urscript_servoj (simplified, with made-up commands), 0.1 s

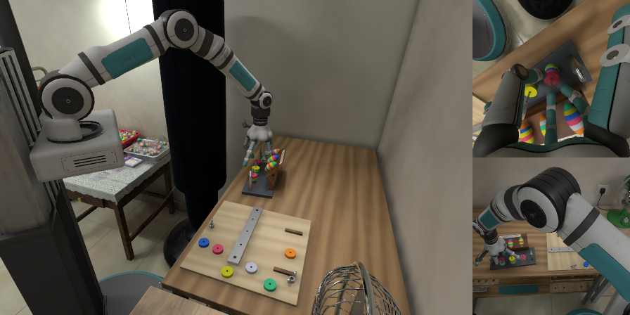R joints -7 58 75 0 46 47, 699 78 81, 0 0 -100, 77 -64 0, 37, tips 0 -26 147, 111 -36 131, 15 22 147, -16 21 147, -111 -36 131. Torso joints 744. Camera 169 -811 612, 38 80 -46, 90 -43 1
servoj([-0.1205, 1.0149, 1.3150, -0.0029, 0.8081, 0.8149])
rq_move(196)
set_thumb([0.000, -0.026, 0.147])
set_index([0.111, -0.036, 0.131])
set_middle([0.015, 0.022, 0.147])
set_ring([-0.016, 0.021, 0.147])
set_little([-0.111, -0.036, 0.131])
set_torso([0.744])

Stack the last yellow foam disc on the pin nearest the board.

servoj([-0.1108, 0.9286, 1.3650, -0.0032, 0.8449, 0.8097])
rq_move(194)
set_thumb([0.000, -0.027, 0.147])
set_index([0.112, -0.037, 0.129])
set_middle([0.016, 0.023, 0.147])
set_ring([-0.016, 0.022, 0.147])
set_little([-0.112, -0.036, 0.130])
